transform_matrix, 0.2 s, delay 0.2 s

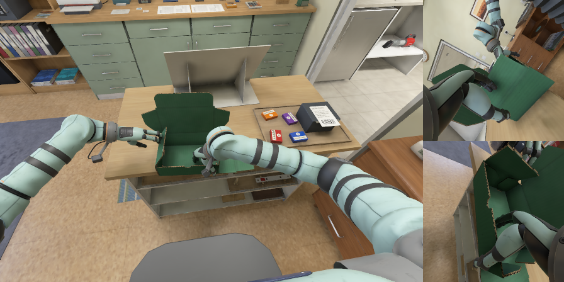R 407 -34 884, -13 -12 -98, 77 61 -18, 81, tips 13 -6 103, 18 89 104, 3 89 105. L 487 141 953, 22 -43 -88, 8 90 -42, 51, tips 13 -5 104, 18 -65 105, 4 -71 105. Base. Head -8 50. Camera 89 -9 1452, 60 -9 -79, -14 -99 1
right matrix: -0.623 0.770 -0.133 0.407 0.782 0.611 -0.123 -0.034 -0.013 -0.181 -0.983 0.884; gripper: 0.081; thumb: 0.013 -0.006 0.103; index: 0.018 0.089 0.104; middle: 0.003 0.089 0.105
left matrix: -0.973 0.076 0.218 0.487 -0.026 0.903 -0.428 0.141 -0.230 -0.422 -0.877 0.953; gripper: 0.051; thumb: 0.013 -0.005 0.104; index: 0.018 -0.065 0.105; middle: 0.004 -0.071 0.105
base: 0.000 0.000 0.000
head: -0.138 0.871

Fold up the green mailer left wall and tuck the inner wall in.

right matrix: -0.631 0.756 -0.174 0.404 0.776 0.614 -0.143 -0.035 -0.001 -0.226 -0.974 0.873; thumb: 0.013 -0.010 0.103; middle: 0.007 0.090 0.107
left matrix: -0.949 0.071 0.306 0.495 -0.086 0.879 -0.469 0.107 -0.303 -0.472 -0.828 0.921; gripper: 0.037; thumb: 0.013 -0.013 0.105; index: 0.018 -0.059 0.106; middle: 0.004 -0.063 0.105
head: -0.137 0.870
